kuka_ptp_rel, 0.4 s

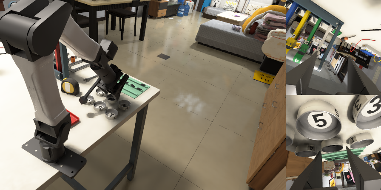R joints 5 -6 139 10 98 11, 387 -291 27, 61 -10 -78, 16 99 0, 60. L joints -27 -62 141 44 60 1, 258 305 176, 87 -11 -47, -2 96 -28, 75. Camera -192 -645 511, 77 29 -56, 43 -89 14

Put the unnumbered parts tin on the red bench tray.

R: PTP_REL {A1 0.00, A2 1.08, A3 1.19, A4 -1.93, A5 -0.05, A6 -0.10}
R: GRIP(60.2)
